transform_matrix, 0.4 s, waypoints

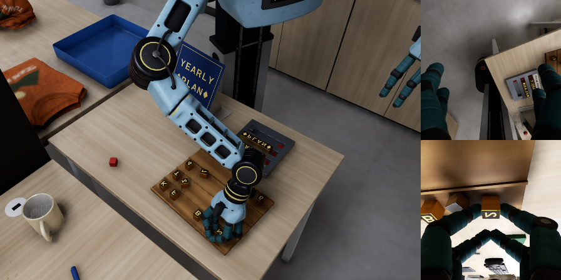R 470 -427 37, 9 -41 -91, 98 21 0, 16, tips 19 -16 130, 19 16 131, -19 6 127, -19 -6 127. L 511 37 360, 0 0 -100, 0 -100 0, 112, tips 19 66 131, 19 -66 131, -19 -66 131, -19 66 131. Base. Camera 811 -626 836, -59 32 -75, 47 88 0
right matrix: -0.189 0.978 0.085 0.470 0.888 0.207 -0.411 -0.427 -0.420 -0.002 -0.908 0.037; gripper: 0.016; thumb: 0.019 -0.016 0.130; index: 0.019 0.016 0.131; middle: -0.019 0.006 0.127; ring: -0.019 -0.006 0.127
left matrix: 1.000 0.000 -0.002 0.511 0.000 -1.000 0.002 0.037 -0.002 -0.002 -1.000 0.360; gripper: 0.112; thumb: 0.019 0.066 0.131; index: 0.019 -0.066 0.131; middle: -0.019 -0.066 0.131; ring: -0.019 0.066 0.131
base: 0.000 0.000 0.000

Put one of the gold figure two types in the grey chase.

right matrix: -0.146 0.987 0.074 0.461 0.898 0.164 -0.409 -0.418 -0.415 0.007 -0.910 0.064; gripper: 0.001; thumb: 0.019 -0.001 0.124; index: 0.019 -0.006 0.121; middle: -0.019 -0.005 0.121; ring: -0.019 0.004 0.121
left matrix: 1.000 0.000 -0.002 0.511 0.000 -1.000 0.002 0.038 -0.002 -0.002 -1.000 0.361
